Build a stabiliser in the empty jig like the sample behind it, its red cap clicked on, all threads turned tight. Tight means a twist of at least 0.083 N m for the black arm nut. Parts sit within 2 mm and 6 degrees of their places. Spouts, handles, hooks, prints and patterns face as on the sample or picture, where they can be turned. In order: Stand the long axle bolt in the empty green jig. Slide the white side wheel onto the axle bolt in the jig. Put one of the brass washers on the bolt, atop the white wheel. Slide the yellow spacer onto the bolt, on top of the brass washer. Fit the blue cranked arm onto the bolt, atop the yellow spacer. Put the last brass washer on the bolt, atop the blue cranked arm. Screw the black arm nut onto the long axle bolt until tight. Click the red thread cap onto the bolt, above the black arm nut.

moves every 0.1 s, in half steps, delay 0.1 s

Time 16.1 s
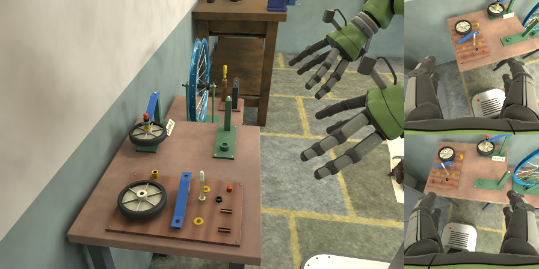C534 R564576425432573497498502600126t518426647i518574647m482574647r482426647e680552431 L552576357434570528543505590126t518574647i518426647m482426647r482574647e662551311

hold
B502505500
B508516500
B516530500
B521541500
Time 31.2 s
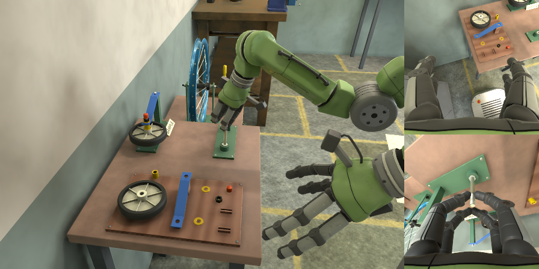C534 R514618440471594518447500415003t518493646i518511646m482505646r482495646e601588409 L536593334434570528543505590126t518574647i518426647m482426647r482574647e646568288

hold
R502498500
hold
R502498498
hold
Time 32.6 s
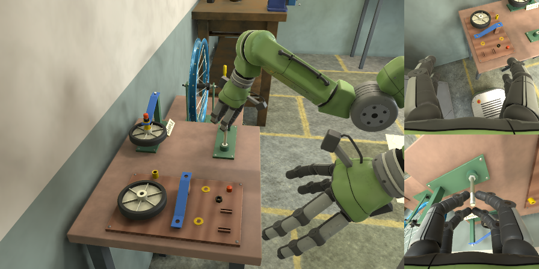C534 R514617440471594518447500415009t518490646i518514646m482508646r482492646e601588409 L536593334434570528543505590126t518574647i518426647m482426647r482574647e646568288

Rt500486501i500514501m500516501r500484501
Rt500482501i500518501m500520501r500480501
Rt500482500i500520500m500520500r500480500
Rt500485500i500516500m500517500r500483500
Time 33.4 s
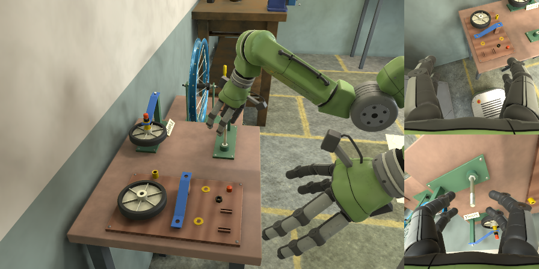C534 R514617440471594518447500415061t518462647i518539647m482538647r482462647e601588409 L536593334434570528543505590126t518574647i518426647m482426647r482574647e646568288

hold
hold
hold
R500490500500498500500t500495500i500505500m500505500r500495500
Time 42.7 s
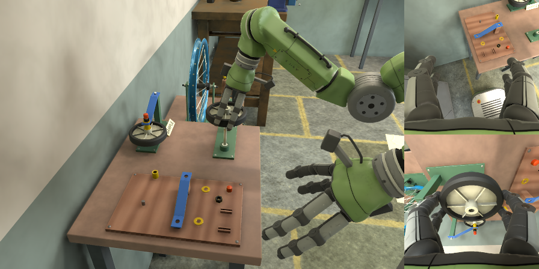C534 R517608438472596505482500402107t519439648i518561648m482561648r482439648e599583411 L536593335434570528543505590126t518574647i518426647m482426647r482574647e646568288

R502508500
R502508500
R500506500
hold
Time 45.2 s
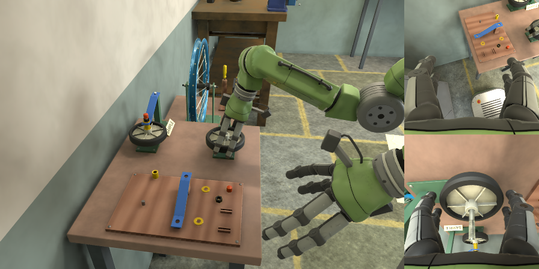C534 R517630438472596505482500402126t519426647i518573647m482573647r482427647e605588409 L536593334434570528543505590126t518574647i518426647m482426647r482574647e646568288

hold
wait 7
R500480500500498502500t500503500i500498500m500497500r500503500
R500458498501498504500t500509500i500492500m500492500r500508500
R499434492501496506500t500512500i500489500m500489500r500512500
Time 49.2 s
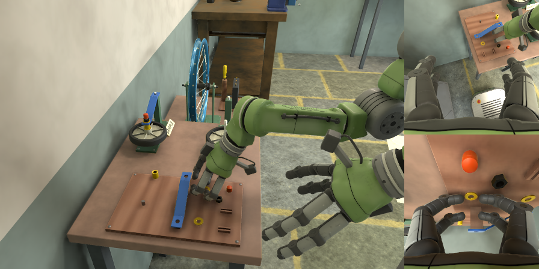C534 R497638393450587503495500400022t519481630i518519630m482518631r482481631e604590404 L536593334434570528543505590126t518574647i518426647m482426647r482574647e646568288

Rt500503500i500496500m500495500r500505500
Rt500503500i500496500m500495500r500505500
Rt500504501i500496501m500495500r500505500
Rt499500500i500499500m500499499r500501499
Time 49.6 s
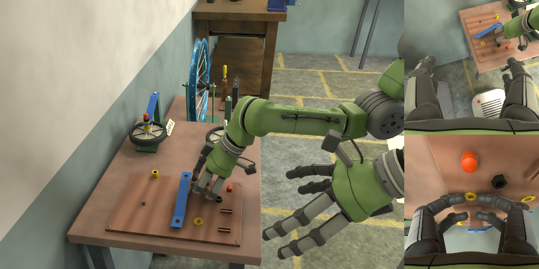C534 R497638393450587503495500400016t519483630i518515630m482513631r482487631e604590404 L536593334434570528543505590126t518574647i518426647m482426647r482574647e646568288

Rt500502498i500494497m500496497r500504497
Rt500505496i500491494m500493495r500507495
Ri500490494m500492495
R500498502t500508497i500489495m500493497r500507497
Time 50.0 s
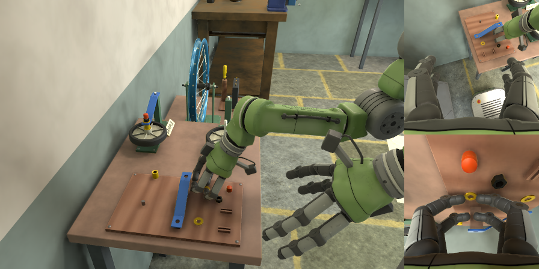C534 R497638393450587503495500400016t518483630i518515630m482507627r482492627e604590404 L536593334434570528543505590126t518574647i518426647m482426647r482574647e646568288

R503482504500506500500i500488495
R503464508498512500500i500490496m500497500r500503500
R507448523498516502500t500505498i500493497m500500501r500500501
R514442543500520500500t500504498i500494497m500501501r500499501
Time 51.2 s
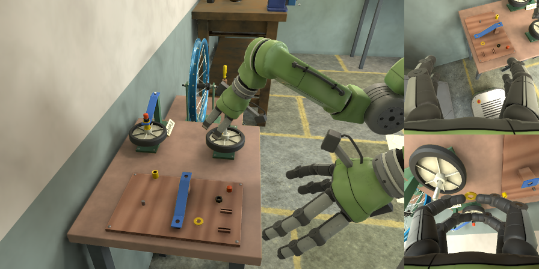C534 R508609428456587524451499413016t518483631i518515631m482506628r482493628e605587407 L536593334434570528543505590126t518574647i518426647m482426647r482574647e646568288

R520466560500520500500m500496498
R514482544502514498500t500507496i500489494m500497499r500503499
R507504525502508498500t500506496i500490495m500498499r500502499
R504516514t500504498i500494497m500501501r500499501
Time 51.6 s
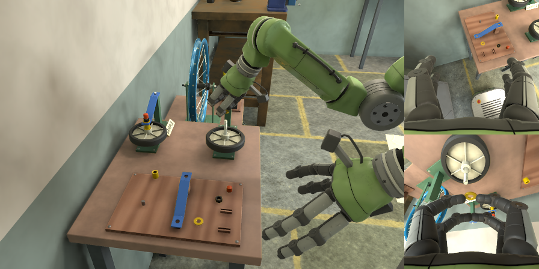C534 R512604440460587529440500420015t518483631i518515631m482506628r482493628e604586408 L536593334434570528543505590126t518574647i518426647m482426647r482574647e646568288

R503516506
R502508502
hold
hold
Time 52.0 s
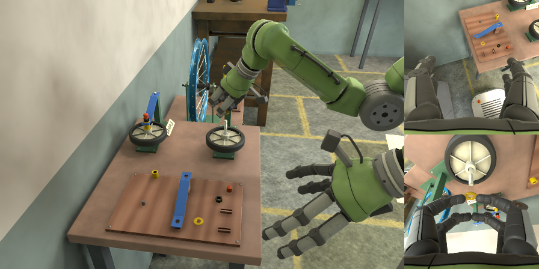C534 R513607441461587530440500420016t518483631i518515631m482507629r482492629e605586408 L536593334434570528543505590126t518574647i518426647m482426647r482574647e646568288

hold
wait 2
R502516500
R502530498
R502530498
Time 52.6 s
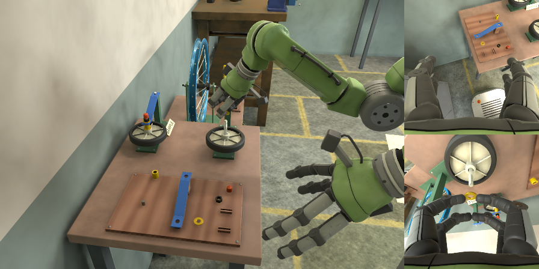C534 R513609441461587530440500420016t518483631i518515631m482507629r482492629e606587407 L536593334434570528543505590126t518574647i518426647m482426647r482574647e646568288

R500520498
R500518500
R500522500
R502536500
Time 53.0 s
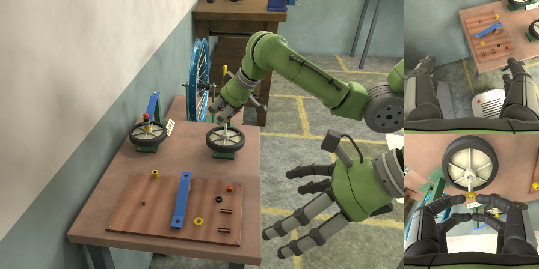C534 R513614440461587530440500420016t518483631i518515631m482507629r482492629e607588407 L536593334434570528543505590126t518574647i518426647m482426647r482574647e646568288

R502546500
R502542500
R500530500t500503498i500495498
R500518500t500501499i500498499
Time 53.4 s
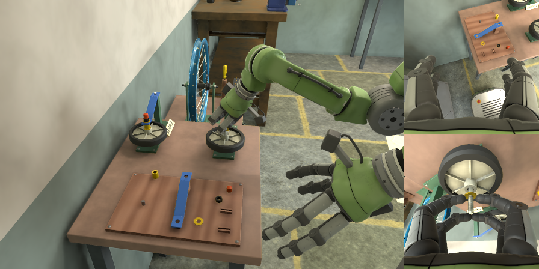C534 R513622440461587530440500420016t518483631i518515631m482507629r482492629e610589407 L536593334434570528543505590126t518574647i518426647m482426647r482574647e646568288

R500510500t500499500i500501500m500501500r500499500
Rt500498500i500502500m500502500r500498500
Rt500497500i500503500m500503500r500497500
R502500500t500497500i500503500m500503500r500497500
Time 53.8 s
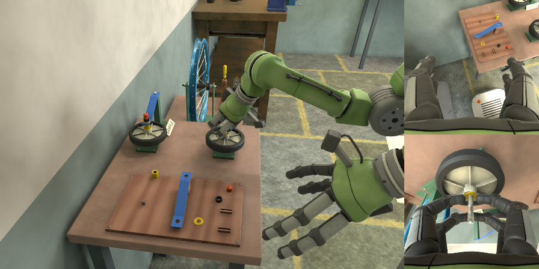C534 R513624440461587530440500420017t518482631i518516631m482508629r482491629e610589407 L536593334434570528543505590126t518574647i518426647m482426647r482574647e646568288

Rt500495500i500506500m500508501r500492501
Rt500495499i500506499m500512501r500489501
Rt500497500r500490502
Rt500499500i500502500m500507501r500493501
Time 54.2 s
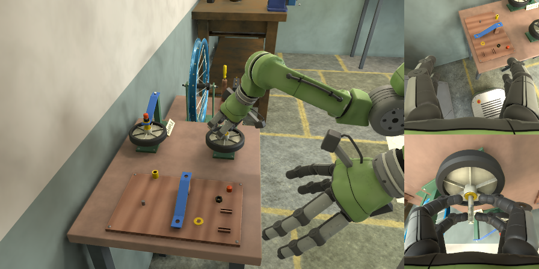C534 R513624440461587530440500420029t518477631i518521631m482517630r482483630e610589406 L536593334434570528543505590126t518574647i518426647m482426647r482574647e646568288

Rt500501500
R500496500t500502500
R500480500i500499500
R500460500500498498500
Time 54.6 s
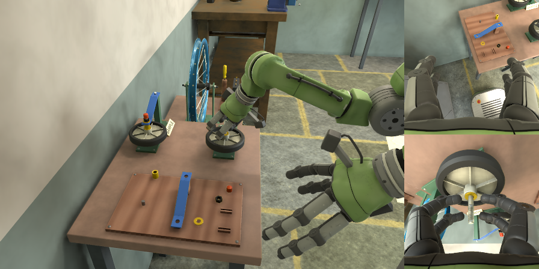C534 R513624440461587530440500420029t518477631i518523631m482522630r482478630e610589407 L536593334434570528543505590126t518574647i518426647m482426647r482574647e646568288

R500440500498496498500
R498430500497496496500
R491438495
R480454489497498496500
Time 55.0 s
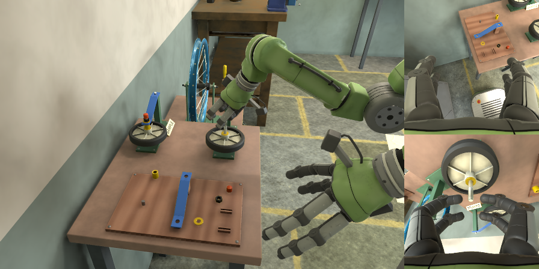C534 R512611440461588528442500419028t518478631i518522631m482522630r482478630e605587408 L536593334434570528543505590126t518574647i518426647m482426647r482574647e646568288

R467480478497498496500
R453500468497496496500
R437520456497496496500
R426532450497496496500
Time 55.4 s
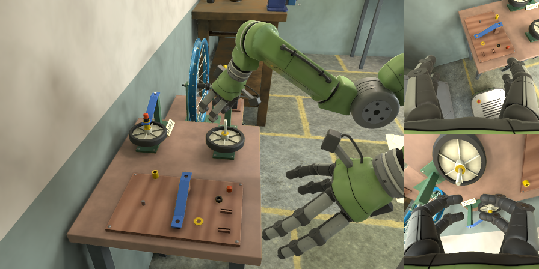C534 R504608435463589526443500418028t518478631i518522631m482522630r482478630e595584408 L536593334434570528543505590126t518574647i518426647m482426647r482574647e646568288

R418538445497494496500
R415538441495494497500
R415538441495494497500
R415538443495494497500
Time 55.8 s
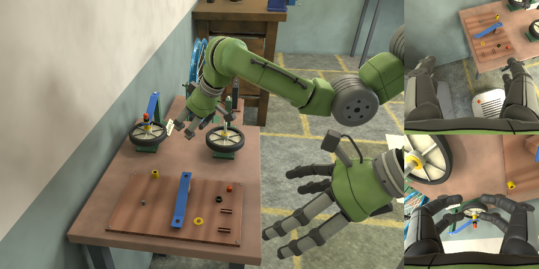C534 R487616423466591523446501416028t518478631i518522631m482522630r482478630e580581406 L536593334434570528543505590126t518574647i518426647m482426647r482574647e646568288

R418538445495494497500
R422536446495494497500
R435534454
R451530466498496498500
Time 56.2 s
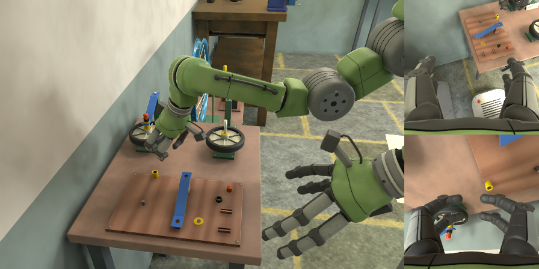C534 R470624411468593519449501414028t518478631i518522631m482522630r482478630e565574403 L536593334434570528543505590126t518574647i518426647m482426647r482574647e646568288

R473532479
R488530489
R497524496
R498510500
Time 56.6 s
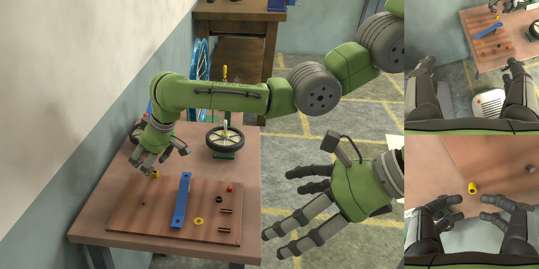C534 R464631407469593518450501413028t518478631i518522631m482522630r482478630e561572402 L536593334434570528543505590126t518574647i518426647m482426647r482574647e646568288

hold
hold
hold
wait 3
R500512502
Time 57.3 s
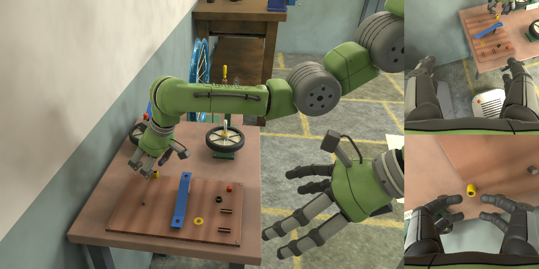C534 R464632407469593518450500413028t518478631i518522631m482522630r482478630e561573402 L536593334434570528543505590126t518574647i518426647m482426647r482574647e646568288

R496526503t500503500i500497500m500498500r500503500
R497530505t500505500i500495500m500495500r500505500
R497522505i500495500
R500514502t500503500i500495500m500495500r500505500
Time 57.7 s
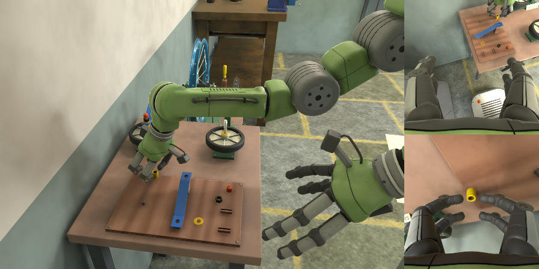C534 R463637408469593518450500413021t518482631i518519631m482519630r482481630e559572402 L536593334434570528543505590126t518574647i518426647m482426647r482574647e646568288

Rt500502500i500495500m500495500r500505500
Rt500503500i500495500m500495500r500505500
Rt500503500i500495500m500495500r500505500
Rt500499499i500499499m500499500r500501500
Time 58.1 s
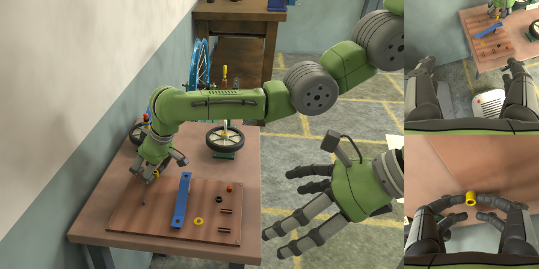C534 R463638408469593518450500413014t518484631i518514631m482513630r482486630e559572402 L536593334434570528543505590126t518574647i518426647m482426647r482574647e646568288

Rt500501498i500495497m500497498r500503498
Rt500504496i500492494m500494496r500506496
Rt500507496i500490494m500492495r500508495
Rt500506497
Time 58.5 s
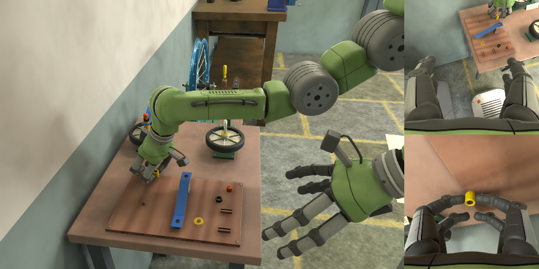C534 R463638408469593518450500413012t518484630i518512629m482509628r482491628e559572402 L536593334434570528543505590126t518574647i518426647m482426647r482574647e646568288

Rt500507497i500490496m500495498r500505498
R502496500t500507498m500496499
R504480501500498500500
R509464505t500507497i500489495
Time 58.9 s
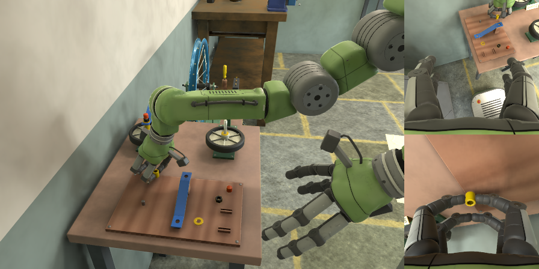C534 R463638408469593518450500413011t518485630i518513630m482506627r482493627e560572402 L536593334434570528543505590126t518574647i518426647m482426647r482574647e646568288

R520452513500496500500
R536448523500494500500
R553450535498494500500
R569454545500494500500e561534520
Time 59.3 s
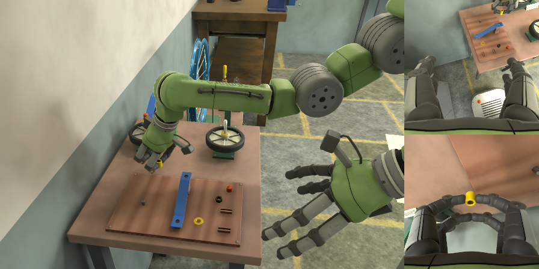C534 R468628411468593517454500411011t518485630i518513631m482506627r482493627e567576405 L536593334435570528543505590126t518574647i518426647m482426647r482574647e646568288

R578456552500494500500e565532519
R582454553500492498500e565526519
R582452553500492498500e559518516
R584454553502492498500
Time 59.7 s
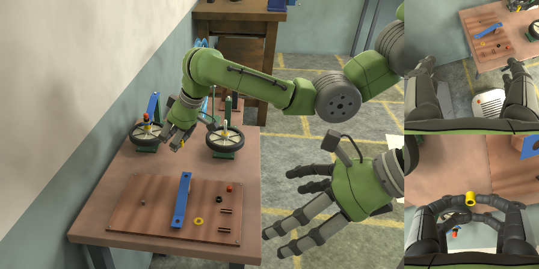C534 R484618422466593515458499409011t518485630i518513631m482506627r482493627e581582408 L536593335435570528543505590126t518574647i518426647m482426647r482574647e646569288

R584454553500492498500
R582456553500494498500
R573458549500494500500
R565464544502494500500
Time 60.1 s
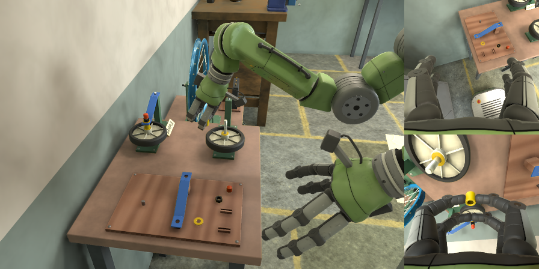C534 R501609433466593513463499407011t518485630i518513631m482506627r482493627e592583411 L536593334434570528543505590126t518574647i518426647m482426647r482574647e646569288

R551476533502496498500
R537490523500498498500
R522508515500498498500
R511520509
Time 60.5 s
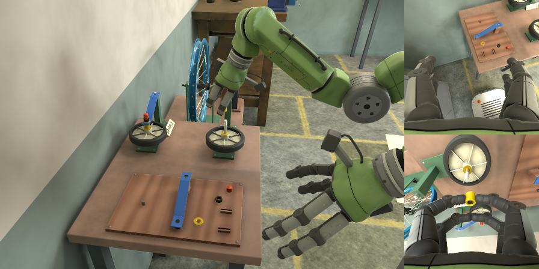C534 R511604439465593512466500406011t518485630i518513631m482506627r482493627e597583411 L536593334434570528543505590126t518574647i518426647m482426647r482574647e646569288

R506518503
R502508500
hold
hold
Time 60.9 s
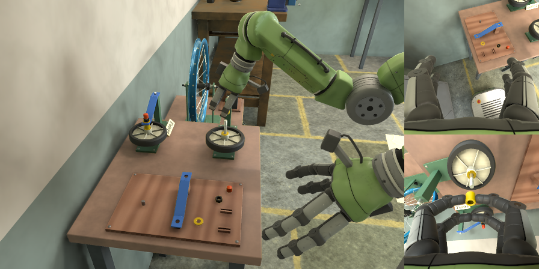C534 R512608440466593512466500406011t518485630i518513631m482506627r482493627e598584411 L536593334434570528543505590126t518574647i518426647m482426647r482574647e646569288

hold
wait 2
R502514500
R500526498
R500526498
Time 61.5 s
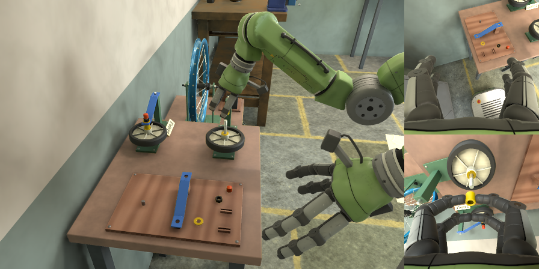C534 R512610440466593512466500406011t518485630i518513631m482506627r482493627e599585411 L536593334434570528543505590126t518574647i518426647m482426647r482574647e646569288

R500518498
R502516498
R502520500
R502534500
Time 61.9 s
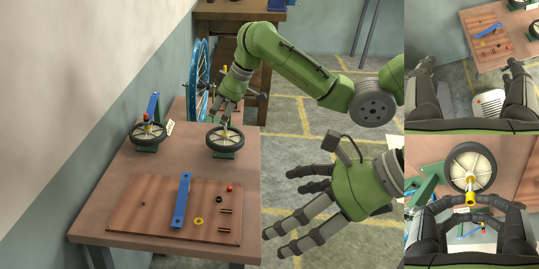C534 R512614439466593512466500406011t518485630i518513631m482506627r482493627e601586410 L536593334434570528543505590126t518574647i518426647m482426647r482574647e646569288

R500544500
R500540500
R502528500t500505498i500491496m500497499r500503499
R502518500t500502500i500497499m500499500r500501500
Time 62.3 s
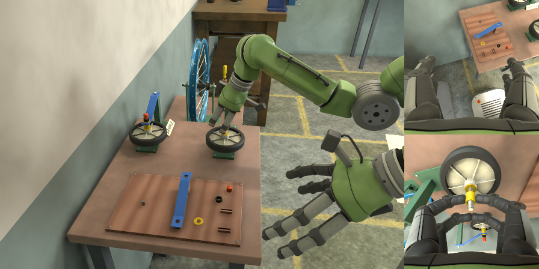C534 R512622439466593512466500406011t518485630i518513631m482506627r482493627e603588409 L536593334434570528543505590126t518574647i518426647m482426647r482574647e646569288

R502510500t500499500i500501500m500501500r500499500
hold
Rt500498499i500502499m500502499r500498499
Rt500498500m500503500r500497500
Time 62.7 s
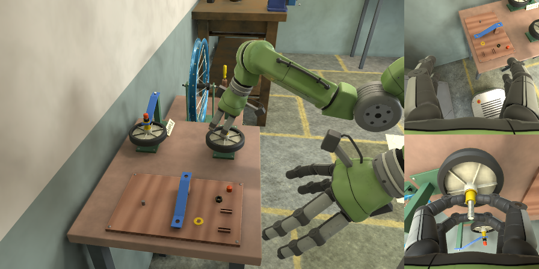C534 R512624439466593512466500406015t518484631i518514631m482507627r482492628e603588409 L536593334434570528543505590126t518574647i518426647m482426647r482574647e646569288

Rt500494500i500505500m500508501r500492501
Rt500493500i500508500m500513502r500488502
Rt500496500i500507500m500512502r500489502
Rm500508502r500492502
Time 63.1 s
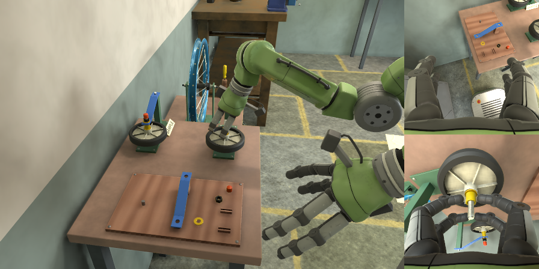C534 R512624439466593512466500406026t518477631i518520631m482516629r482484629e603588409 L536593334434570528543505590126t518574647i518426647m482426647r482574647e646569288

hold
R500496500500502500500m500502501
R500482500500508500500t500496500i500505500m500506501r500494501
R500462498500516502500
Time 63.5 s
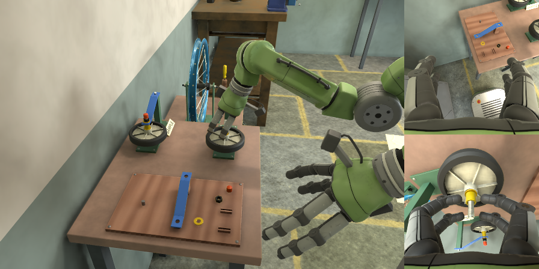C534 R512623439466593513465500406029t518477631i518523631m482522630r482478630e603588409 L536593334434570528543505590126t518574647i518426647m482426647r482574647e646569288

R502442498502526502500i500504500
R499430496502532500500r500498500
R496434488500530500500
R491450479500526500500
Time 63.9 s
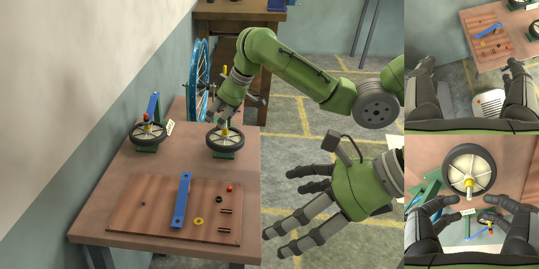C534 R512611439468593520448501415038t518473631i518527631m482527631r482473631e599584409 L536593334434570528543505590126t518574647i518426647m482426647r482574647e646569288

R485474464502526500500
R479492448502528500500e476494487
R474510429500536502500e471496482
R468520414500542502500e464492475
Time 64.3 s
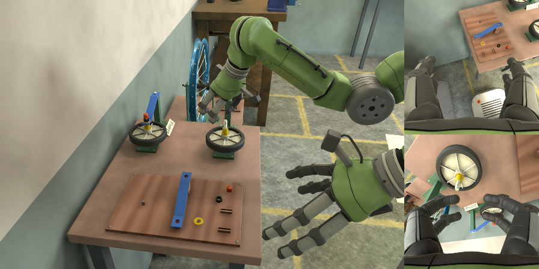C534 R508607430473592527432501427038t518473631i518527631m482527631r482473631e593582407 L536593334434570528543505590126t518574647i518426647m482426647r482574647e646569288

R465524406502546502500e452486470
R462528402502548502500
R462528400500550502500
R462526402500550502500
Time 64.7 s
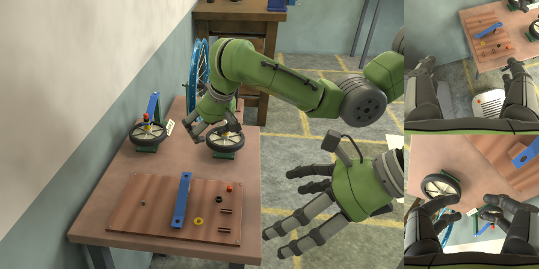C534 R501612411483592536411502454038t518473631i518527631m482527631r482473631e582578400 L536593334434570528543505590126t518574647i518426647m482426647r482574647e646568288

R462526402500550502500
R462526402500548502500
R465526406501546504500
R468526414501544504500
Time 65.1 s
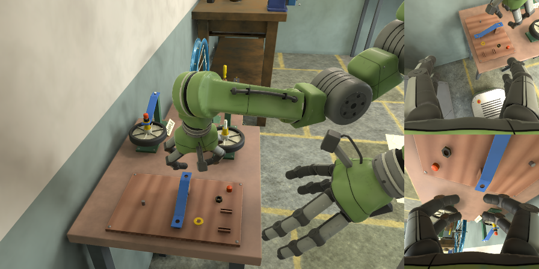C534 R493618390496591542401502488038t518473631i518527631m482527631r482473631e565568388 L536593334434570528543505590126t518574647i518426647m482426647r482574647e646568288

R472524429498538502500
R479522448498528502500
R490528469498516502500
R498530486
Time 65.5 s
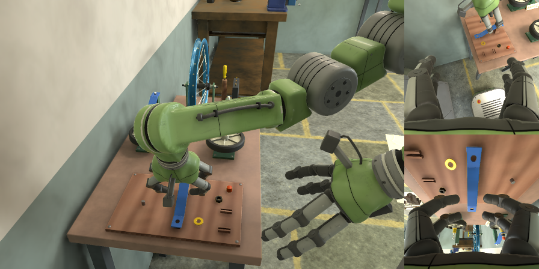C534 R488623376506590543401500513038t518473631i518527631m482527631r482473631e554558380 L535593334434570528543505590126t518574647i518426647m482426647r482574647e646568288

R500520498
R500510500
hold
hold
